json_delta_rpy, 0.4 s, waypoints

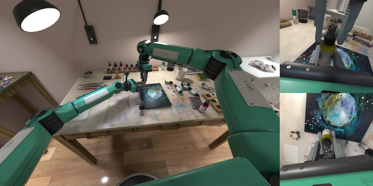R 697 -156 137, 0 0 -100, -94 -34 0, 34. L 697 -163 89, 27 -95 -17, -96 -28 2, 32. Base. Camera 139 -17 499, 74 -15 -66, -20 -98 0

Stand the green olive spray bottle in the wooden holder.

{"right": {"position": {"x": 0.2, "y": 0.7, "z": 0.0}, "rotation": {"roll": -0.1, "pitch": -0.4, "yaw": -0.1}, "grip": 0.00}, "left": {"position": {"x": -0.1, "y": 0.0, "z": 0.2}, "grip": 0.20}, "base": {"forward": -0.2, "left": -0.1, "turn_left": 0.0}}
